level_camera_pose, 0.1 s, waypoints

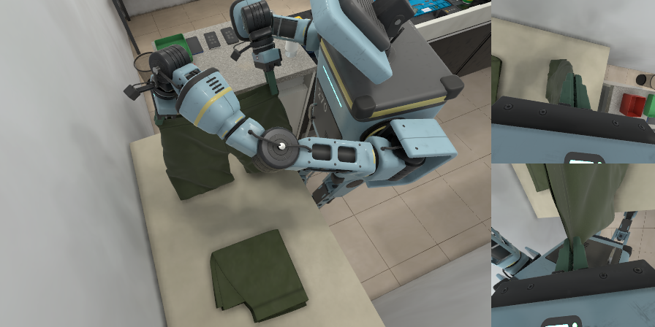R 69 594 591, 26 83 -50, -28 56 78, 4. L -271 578 468, -43 90 -3, -33 -12 94, 2. Base. Camera 1041, -3 88 48, 100 3 0
R517649398526583450472556578004 L432644367457590497467488594002 B500500500

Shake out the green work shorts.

R517639398522585451471553579006 L432634367454589501469483594004
